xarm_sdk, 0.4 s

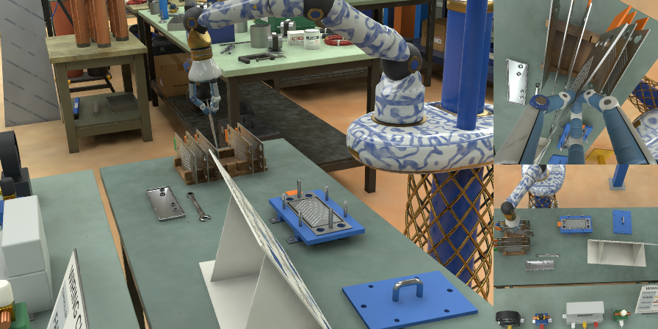R 592 -137 199, -7 3 -100, -98 21 8, 0, tips 0 -9 146, 5 4 145, -5 4 146. Base. Camera 1025 1493 703, -29 -88 -37, -94 33 -5
arm.set_servo_cartesian([592.1, -137.3, 199.4, 175.5, 1.1, -102.0])
arm.set_gripper_position(0)
arm.move_thumb(0.0, -8.7, 145.7)
arm.move_index(5.4, 4.2, 145.4)
arm.move_middle(-4.7, 4.1, 145.7)
base.move(0.0, 0.0, 0.0)

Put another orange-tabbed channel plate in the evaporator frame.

arm.set_servo_cartesian([631.3, -48.3, 186.5, 160.5, 2.0, -135.6])
arm.set_gripper_position(167)
arm.move_thumb(0.0, 14.8, 129.6)
arm.move_index(-22.6, -12.7, 120.2)
arm.move_middle(22.0, -12.8, 121.0)
